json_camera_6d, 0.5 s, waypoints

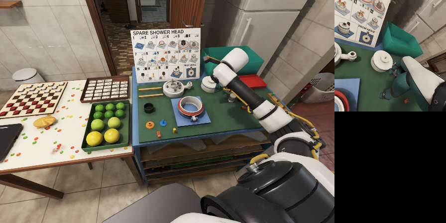R 264 -143 728, -4 63 78, 36 -72 60, 43, tips 15 -2 125, 15 70 125, 6 43 74, -10 40 66, -21 39 59. Base. Camera 579, 2 -64 -76
{"arm": {"position": [0.264, -0.143, 0.728], "rotation": [-0.933, -0.302, 0.196, 0.358, -0.719, 0.596], "gripper": 0.043, "thumb": [0.015, -0.002, 0.125], "index": [0.015, 0.070, 0.125], "middle": [0.006, 0.043, 0.074], "ring": [-0.010, 0.040, 0.066], "little": [-0.021, 0.039, 0.059]}, "base": [0.000, 0.000, 0.000]}

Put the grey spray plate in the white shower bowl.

{"arm": {"position": [0.362, -0.178, 0.787], "rotation": [-0.975, -0.187, 0.118, 0.219, -0.745, 0.630], "gripper": 0.023, "thumb": [0.015, 0.019, 0.124], "index": [0.015, 0.066, 0.125], "middle": [0.006, 0.044, 0.074], "ring": [-0.010, 0.041, 0.066], "little": [-0.021, 0.040, 0.060]}, "base": [0.000, 0.000, 0.000]}
